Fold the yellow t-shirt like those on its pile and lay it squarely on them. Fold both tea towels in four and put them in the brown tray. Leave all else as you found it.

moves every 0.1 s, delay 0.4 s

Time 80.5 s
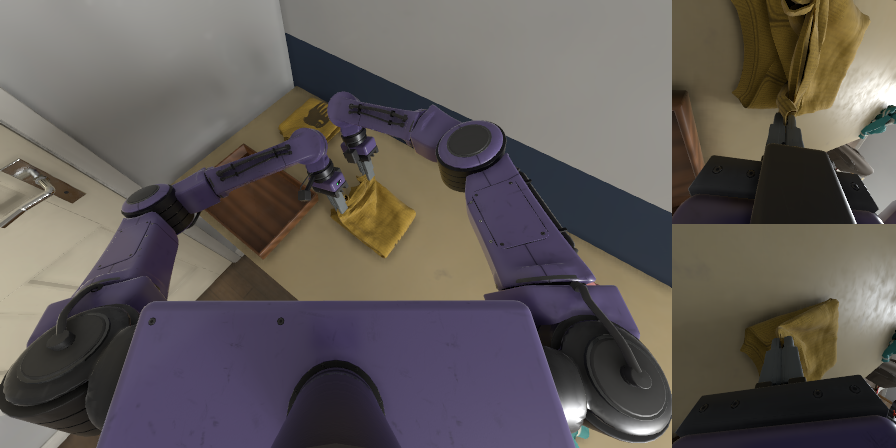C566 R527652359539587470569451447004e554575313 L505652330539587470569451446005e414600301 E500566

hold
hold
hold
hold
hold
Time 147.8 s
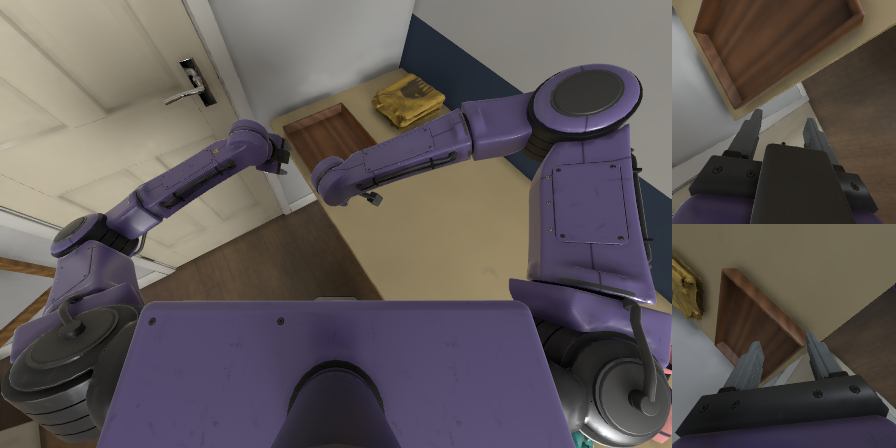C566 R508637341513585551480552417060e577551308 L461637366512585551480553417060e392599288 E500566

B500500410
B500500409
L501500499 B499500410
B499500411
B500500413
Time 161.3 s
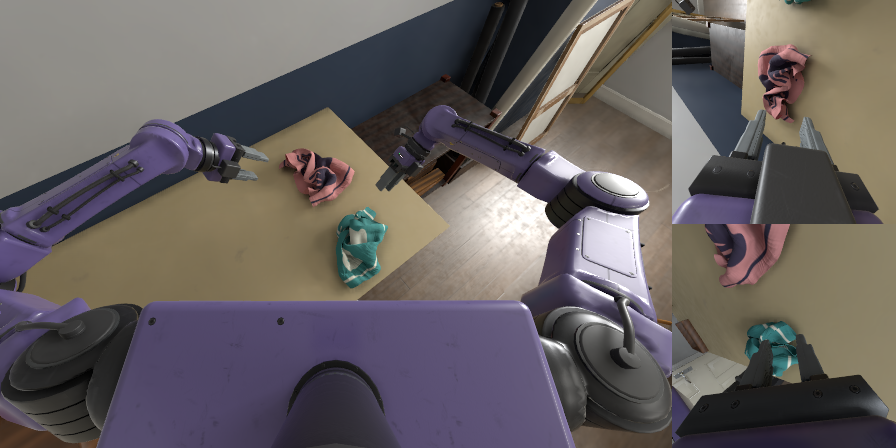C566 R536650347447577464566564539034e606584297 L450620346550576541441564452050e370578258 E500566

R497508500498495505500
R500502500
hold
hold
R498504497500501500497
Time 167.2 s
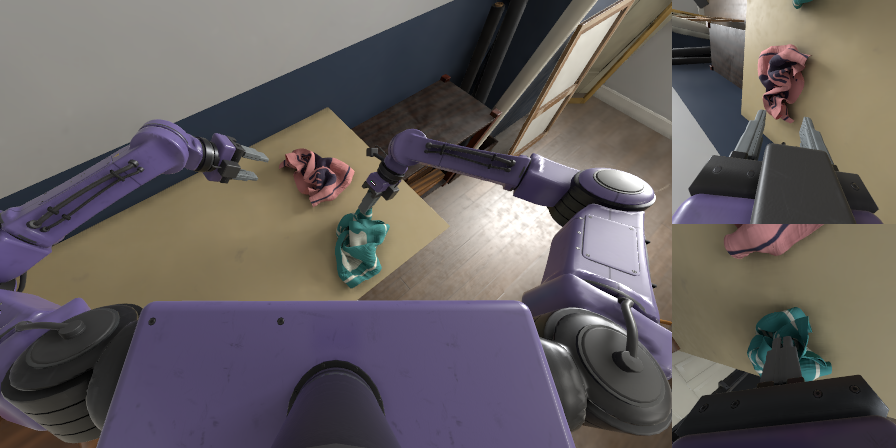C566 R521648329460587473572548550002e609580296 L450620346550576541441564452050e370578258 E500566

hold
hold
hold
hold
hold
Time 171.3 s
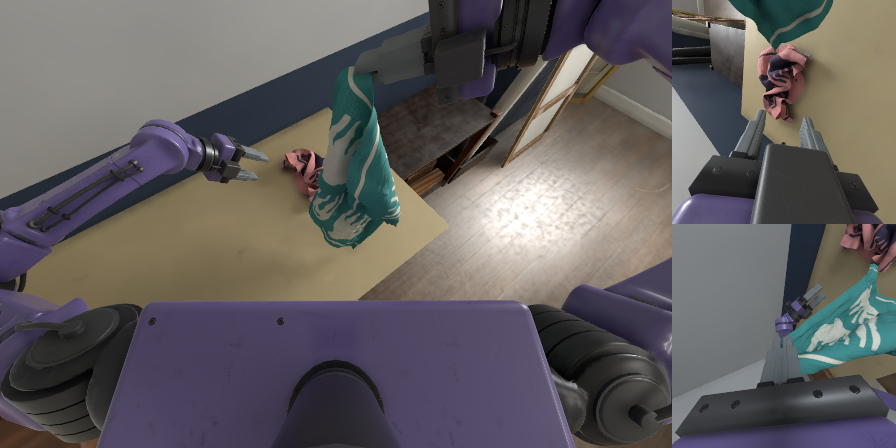C566 R508542319416545530543589485002e625550273 L450620346550576541441564452050e370578258 E500566

B456500500
B446500500
B443500500
B447500500
B459500500
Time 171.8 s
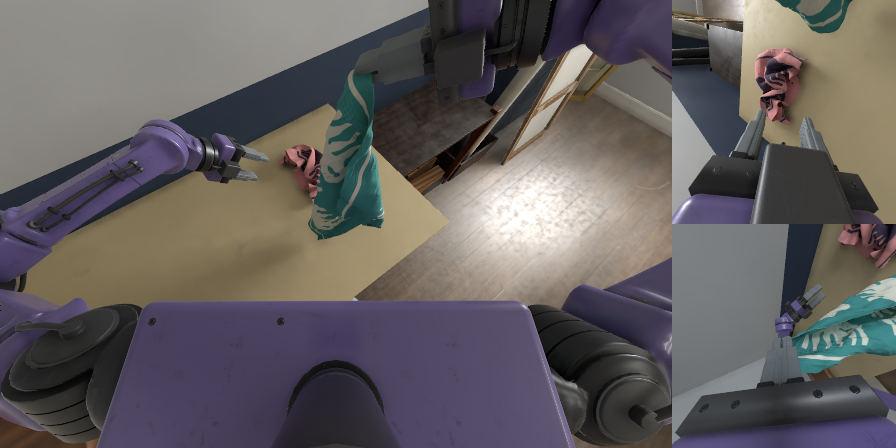C566 R508542319416546529543589485002e625550272 L450620345550577540441564451050e370578258 E500566

B475500500
B491500502
B500500511
B502500525
L499501501 B501500541
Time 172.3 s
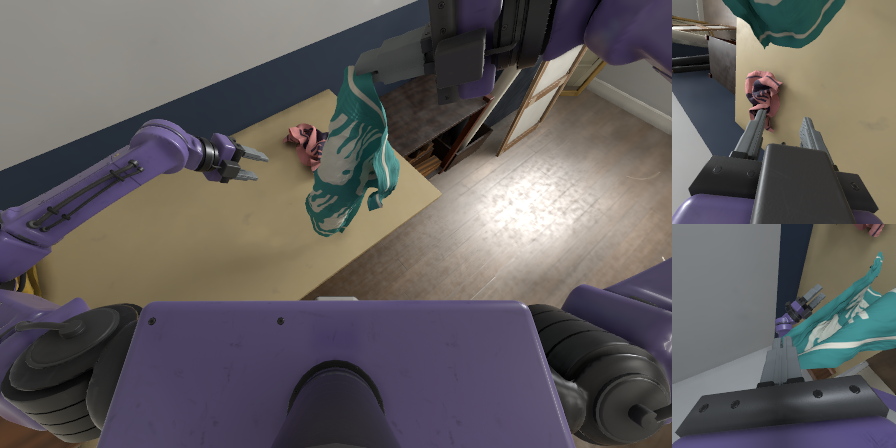C566 R508542320416545530543589486002e625550274 L450619346550576541441565452050e370578260 E500566

B500500553
R497498496 L497499497 B500500563
B499500572
L499500500 B500500578
B500500581
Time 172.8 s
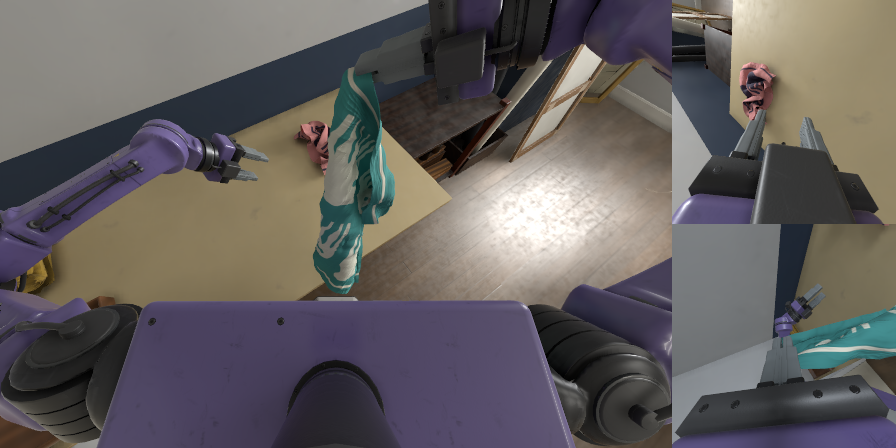C566 R508542319416545530543589485002e625550272 L450620345550577541441564452050e369578258 E500566

R499500500 B500500581
B500500580
B500500575
B500500567
B500500557
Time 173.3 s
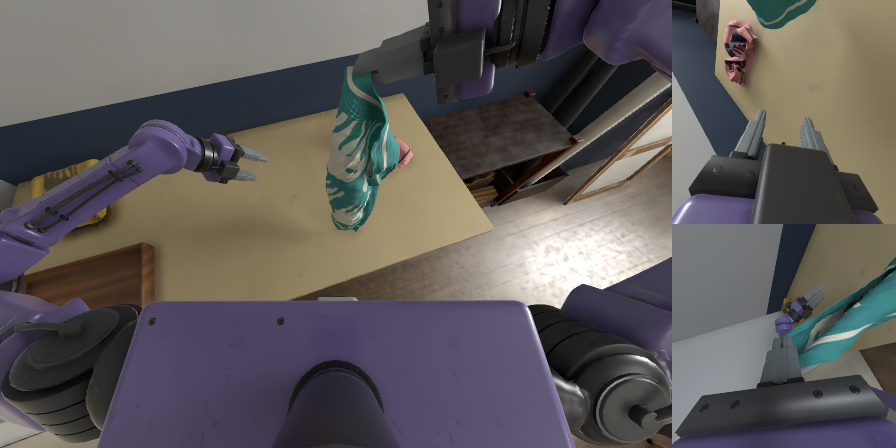C566 R508542319416545530543589485002e625550272 L450620345550576541441564452050e369578257 E500566

B500500546
R502500499 L502500500 B500500533
B500500518
hold
R502499500 L502500501
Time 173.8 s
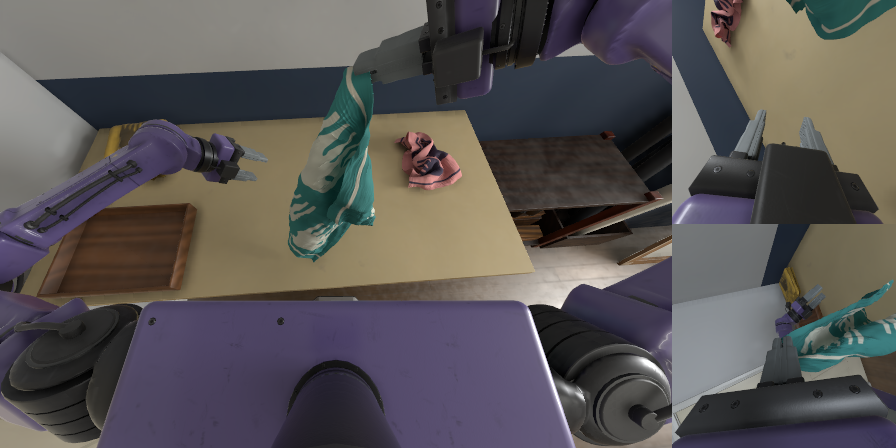C566 R508542319416545530543589485002e625550273 L450620345550576541441565452050e370578258 E500566

hold
R501499500
hold
hold
hold
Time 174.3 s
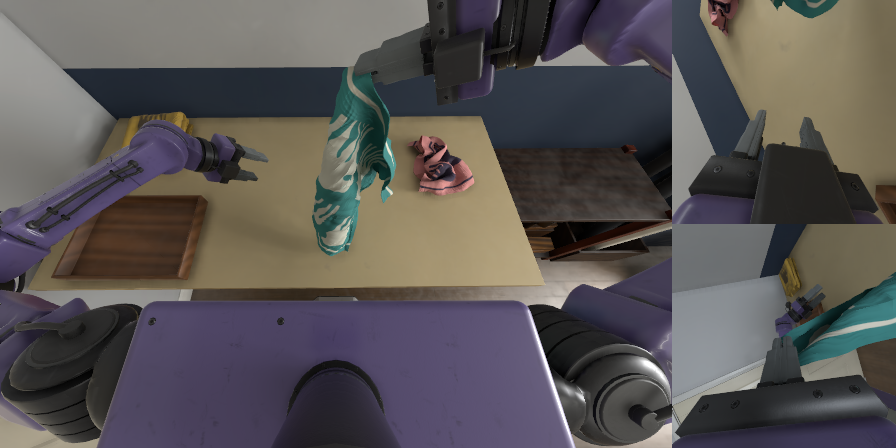C566 R508542319416545530543589485002e625550273 L450620345550576541441565452050e370578258 E500566

hold
hold
hold
hold
hold
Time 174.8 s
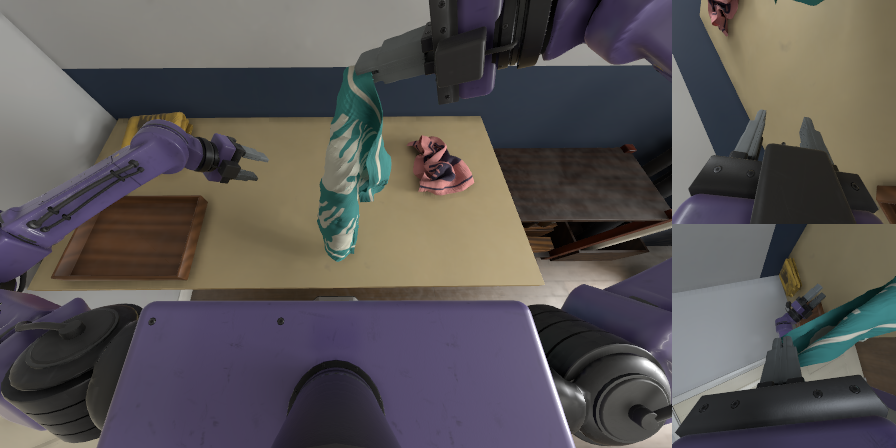C566 R508542319416545530543589485002e625550273 L450620346550576541441565452050e370578258 E500566

hold
hold
hold
hold
hold
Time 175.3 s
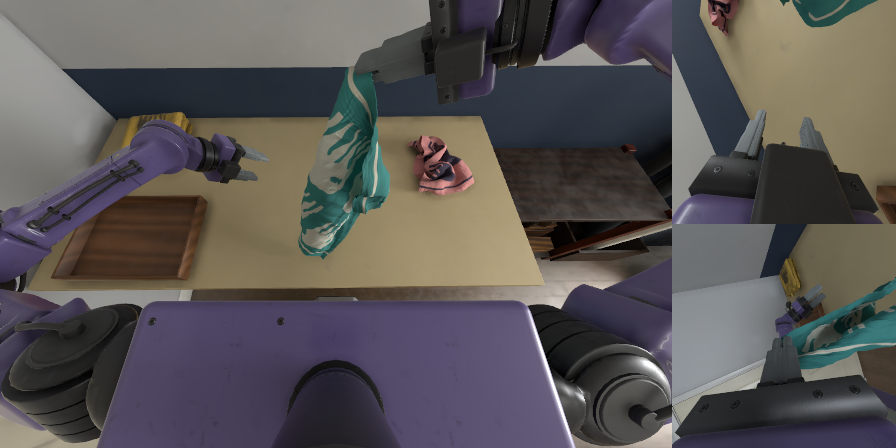C566 R508542319416545530543589485002e625550273 L450620346550576541441565452050e370578258 E500566

hold
hold
hold
hold
R501498507500506500500 L504500497501502498500
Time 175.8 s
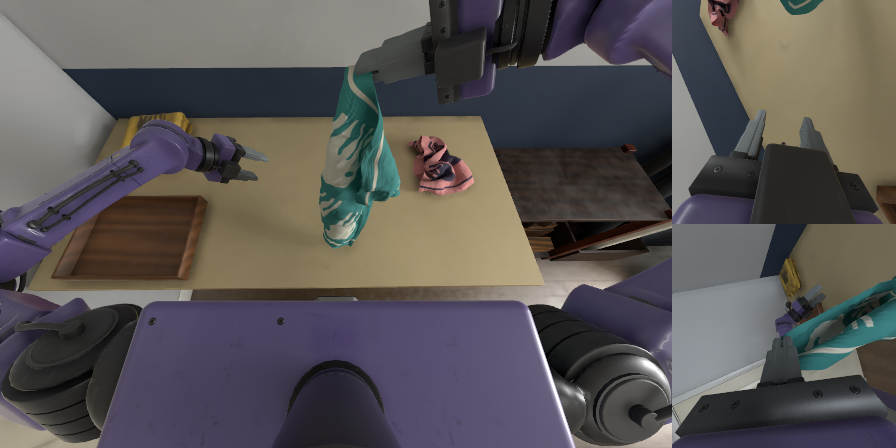C566 R508542319416545530543589485002e625550273 L450620346550576541441564452050e370578258 E500566

R502497514500513500500 L507500495503503496500
R503496519500518500500 L510500493504505494500
R503496520501520500500 L510500493504505493500
R504496520501520500500 L510500492503505493500
R504496521501520500500 L510500492503505493500
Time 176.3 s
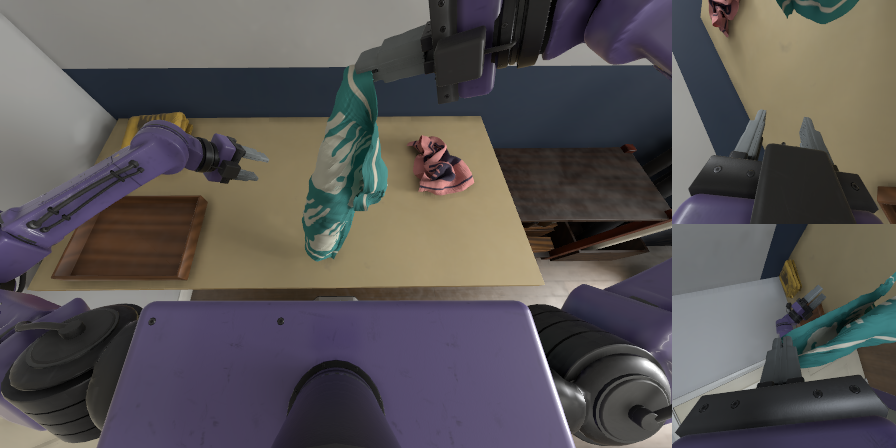C566 R508542320417545532542589483002e625550272 L451620345551576541441565453050e370578258 E500566

R505497521500520500500 L510500493504505493500
R505497521500520500500 L510500493504505493500
R505496520500520500500 L510500493504505493500
R505496520500520500500 L510499492504505494500
R505496519500520501500e485482507 L510500492504505494500
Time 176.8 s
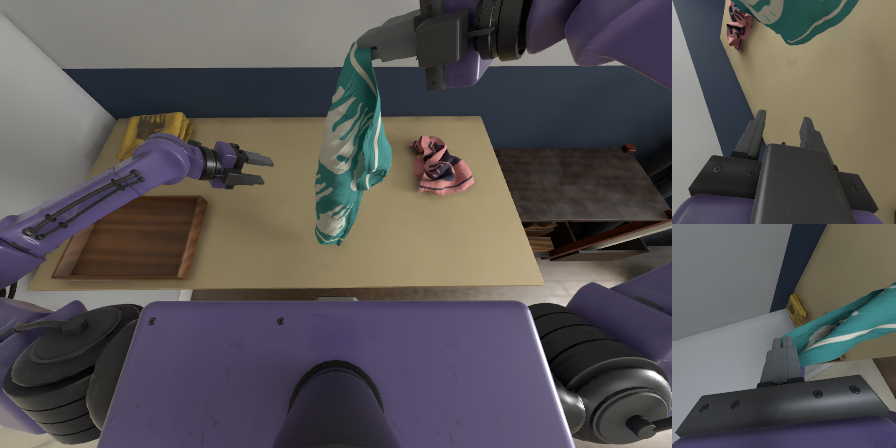C566 R510540329430545555536589473002e623544272 L455620342561568540444573461050e369577255 E500566

R505496519500520501500e484482508 L510500492504505494500
R505496519500520500500 L510500493504505493500
R506496519500520500500 L510500493504505493500
R506496518500520500500 L509500493504505493500
R506496518500520500500 L509499492504505494500
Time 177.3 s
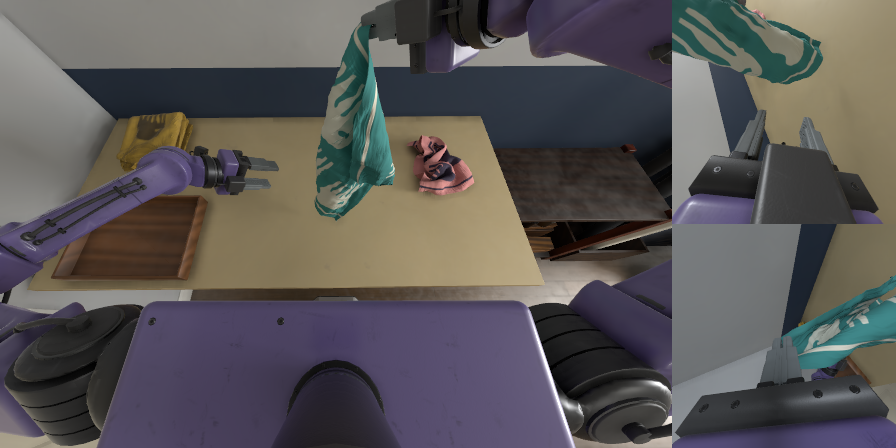C566 R512539339451545574525589462002e617534275 L460620339571558539450581470050e368576253 E500566

R506496518501520500500 L509499492503505494500
R506496518501520500500 L510499492503504493500
R506497517500520500500e474481505 L510500492503505493500
R505497516500518500500 L509500493504504493500
R504498511500513500500 L506500495
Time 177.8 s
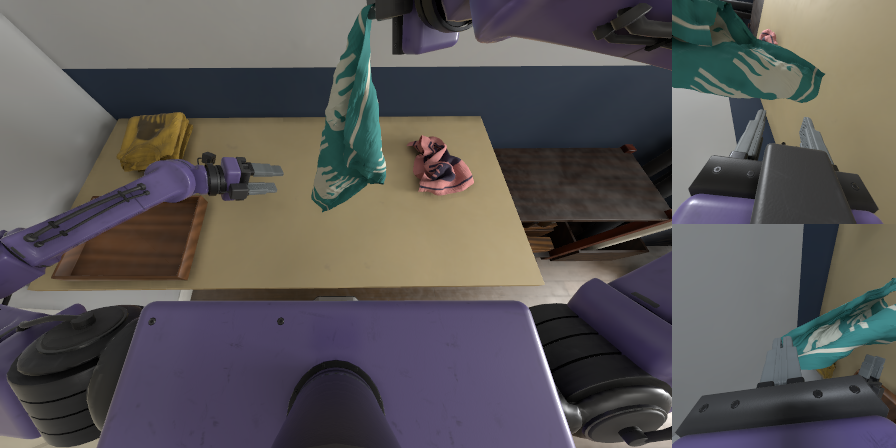C566 R515537347474546585513589456002e608525277 L464620335579549536456587479050e368577252 E500566

hold
hold
L501499499500501500500
hold
hold
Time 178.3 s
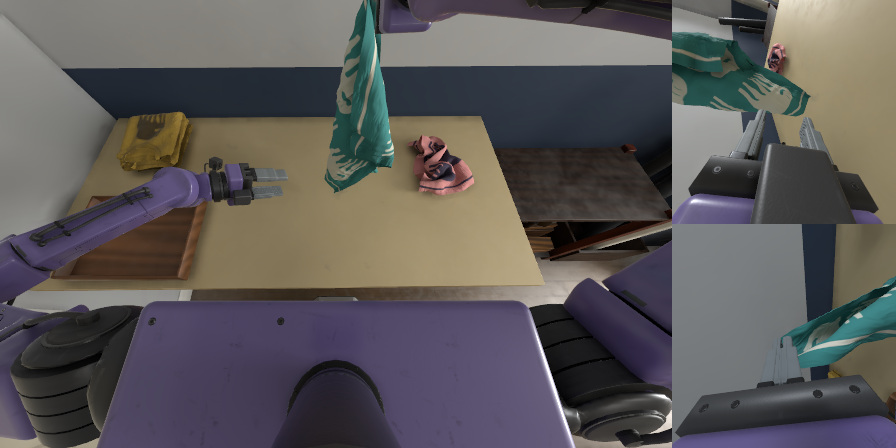C566 R517536353494545589503589455002e600519278 L468620333585541534462591485050e369578252 E500566

hold
hold
L500500500
hold
hold
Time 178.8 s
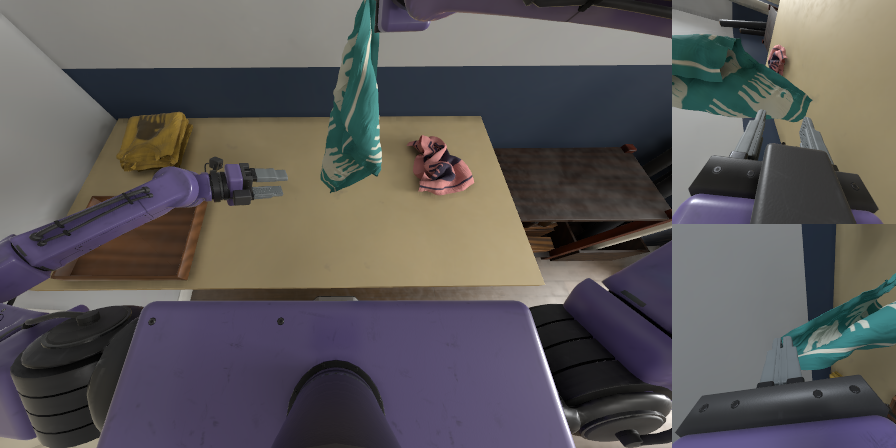C566 R517536353495545589503589455002e599518278 L468619333585541533462591485050e368578252 E500566

hold
hold
hold
hold
hold
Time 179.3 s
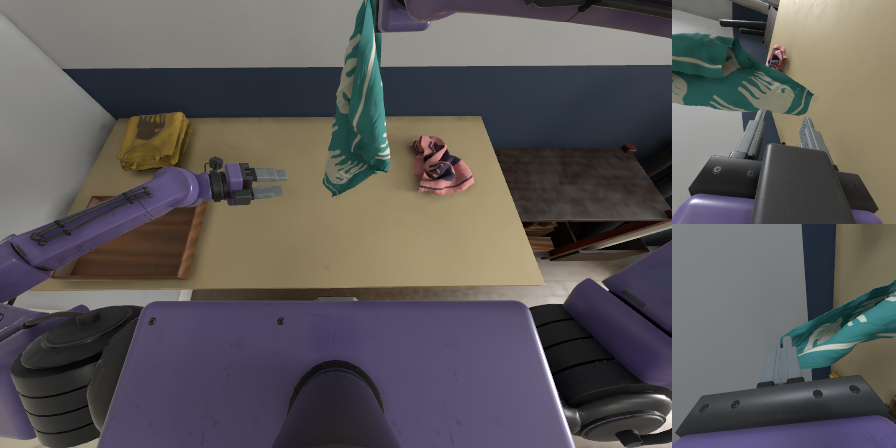C566 R517536353495545589503589455002e599518278 L468619333585541533462591485050e368578252 E500566

hold
hold
hold
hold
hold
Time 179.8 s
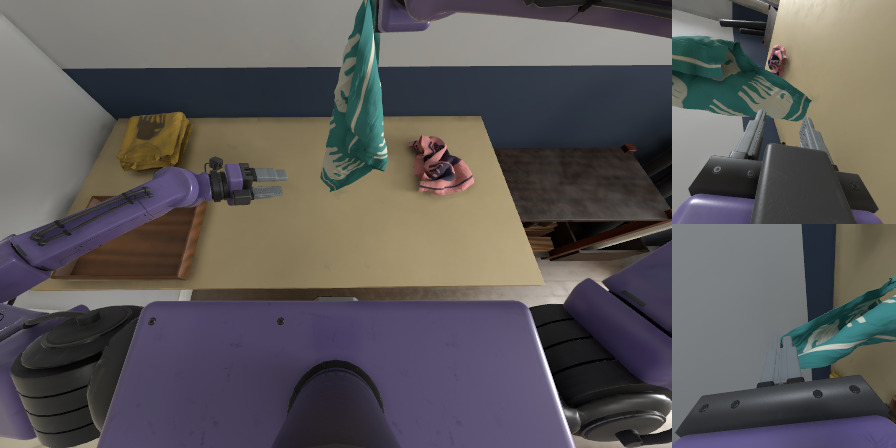C566 R517536353495545589503589455002e599518278 L468619333585541533462591485050e368578252 E500566

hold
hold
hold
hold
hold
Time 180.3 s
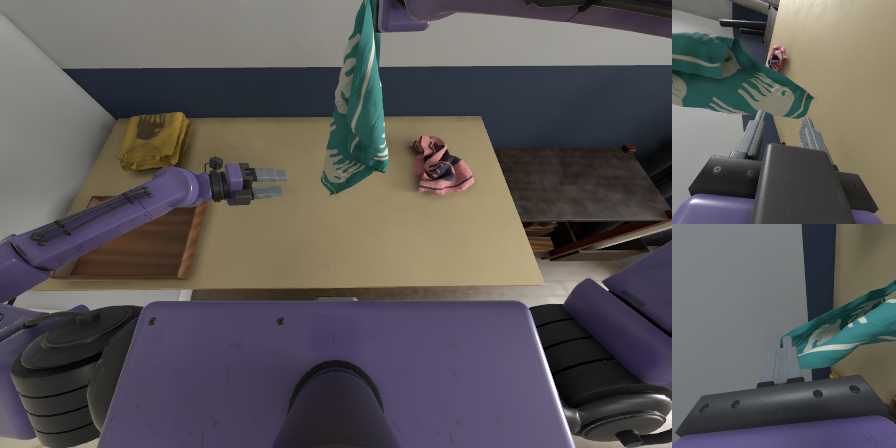C566 R517536353495545589503589455002e599518278 L468619333585541533462591485050e368578252 E500566

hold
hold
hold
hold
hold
